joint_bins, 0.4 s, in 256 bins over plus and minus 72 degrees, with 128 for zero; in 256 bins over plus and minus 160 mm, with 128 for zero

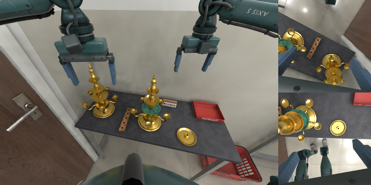R joints 118 41 -103 84 -70 98 -138, 503 -236 453, 0 0 -100, 0 -100 0, 110. L joints 120 36 -94 104 -63 98 -111, 397 124 474, 0 0 -100, 0 100 0, 110. Torso joints 446. Base. Camera 113 -4 663, 76 -3 -65, -4 -100 0

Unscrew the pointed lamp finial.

128 128 128 128 128 128 128 255 128 128 128 128 128 128 128 255 128 106 79 145
